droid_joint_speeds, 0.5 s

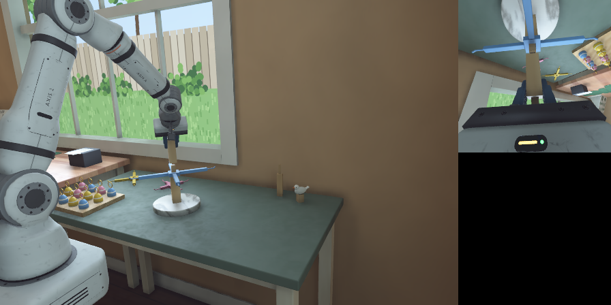R joints 5 18 113 58 34 -94, 626 62 243, 46 44 -77, -70 72 0, 26. Torso joints 415. Camera -278 -691 487, 84 48 -24, 48 -88 -5

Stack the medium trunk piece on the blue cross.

[0.00, 0.04, 0.02, 0.08, -0.02, -0.10, 0.83, 0.000]
